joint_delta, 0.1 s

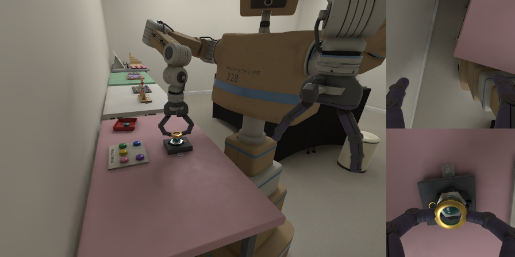R joints 108 10 -111 106 -69 10 -147, 353 -115 55, 0 0 -100, 88 -47 0, 39, tips 0 -28 130, 0 28 130. L joints 149 46 -133 118 -76 33 -118, 338 351 206, 0 0 -100, 0 -100 0, 126, tips 0 75 146, 0 -74 147. Torso joints 425. Base. Camera 740 463 397, -58 -71 -41, -78 63 1

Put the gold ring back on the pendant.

R496499498498502495499485t500510496i500485495 B500500500
